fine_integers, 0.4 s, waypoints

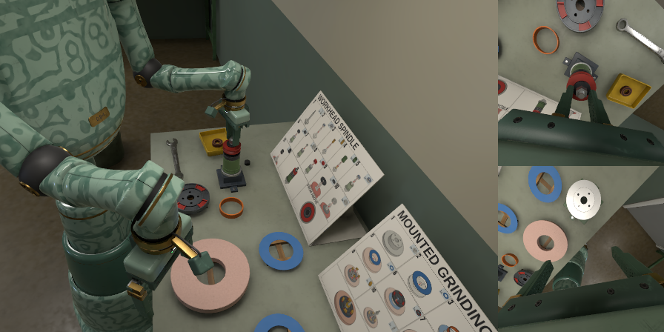R 469 -239 278, 0 0 -100, 0 -100 0, 110. L 345 297 175, 0 1 -100, -80 60 1, 28. Base. Camera 684 -469 811, -25 70 -67, 92 39 6
46856,-23852,27849,31414,-1,-7,11000,34495,29743,17500,-14084,28072,111,2830,0,0,0

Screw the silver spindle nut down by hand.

46862,-23854,27841,31418,-1,-3,11000,34403,29645,17448,-16605,26567,226,268,1,-2,1
